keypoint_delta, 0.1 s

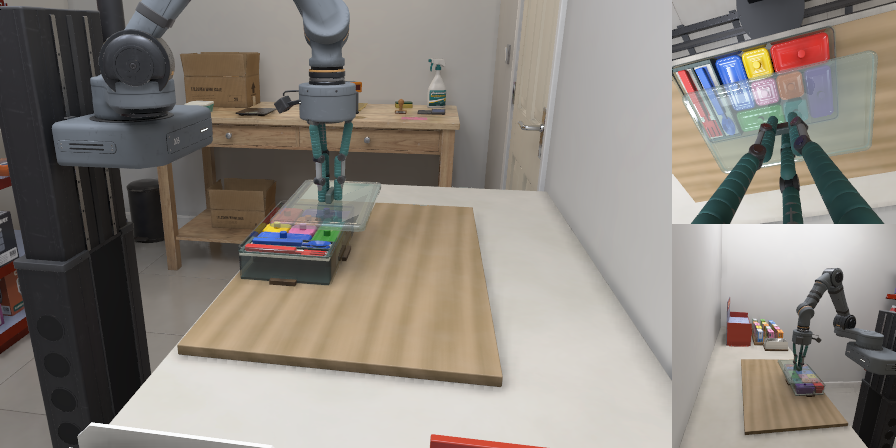R -14 283 1004, 1 100 0, -34 0 94, 20. Base. Camera 409, 0 33 95, 100 0 0

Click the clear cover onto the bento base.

R463503485491500518505500482 B500500500
